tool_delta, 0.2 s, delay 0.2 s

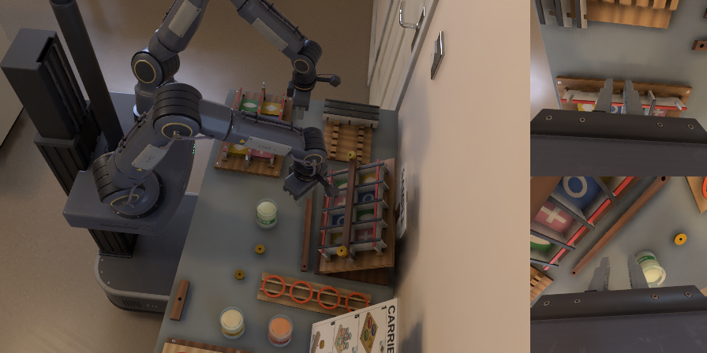R 114 1114 672, 0 100 0, -72 0 -69, 26. L 123 1141 988, 0 100 0, -17 0 -99, 16. Base. Camera 1245, 1 83 55, 100 -1 0

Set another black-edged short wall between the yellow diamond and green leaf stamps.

R500500500 L595454502500501500500 B500500500
